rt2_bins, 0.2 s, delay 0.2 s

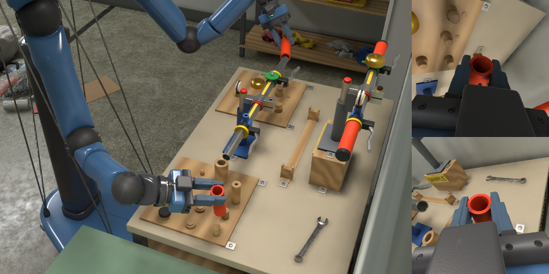R 665 -374 152, 81 53 -24, 47 -84 -27, 32. L 606 359 167, 55 -20 -81, 83 24 50, 31. Base. Camera 1016 -1218 1088, -32 70 -64, 91 40 -1

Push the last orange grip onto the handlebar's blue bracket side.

0 129 128 132 180 141 130 254 128 128 128 128 128 128 255 128 128 128
